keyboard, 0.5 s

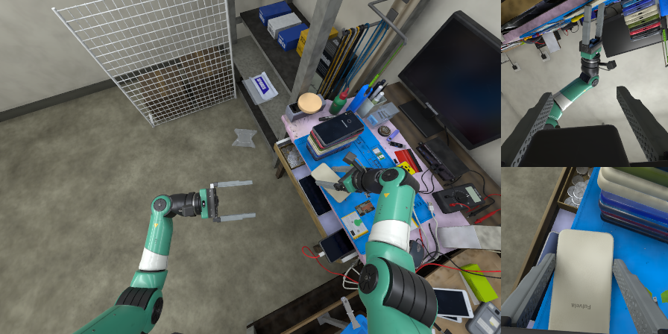R 274 642 215, -29 88 37, 78 0 63, 73. L -1 537 112, 100 -5 9, -10 -28 96, 80. Base. Camera 663, 0 93 36, 100 0 0

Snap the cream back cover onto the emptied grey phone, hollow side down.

R> f1 z7
